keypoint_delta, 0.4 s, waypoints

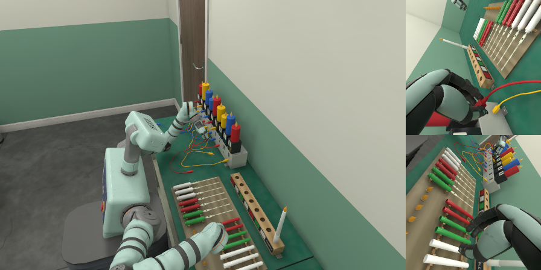R 67 900 532, 19 98 -3, 12 0 99, 21, tips 13 22 104, 20 56 105, 6 56 105. L 19 899 1154, 40 92 6, -42 12 90, 7, tips 12 -28 104, 20 -47 105, 5 -48 104. Base. Camera 1076, 0 60 80, 100 0 0

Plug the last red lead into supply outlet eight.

R500500500t500500500i500501500m500500500 L554582520468510495459516506t502486496i499506498m499506497 B500500500
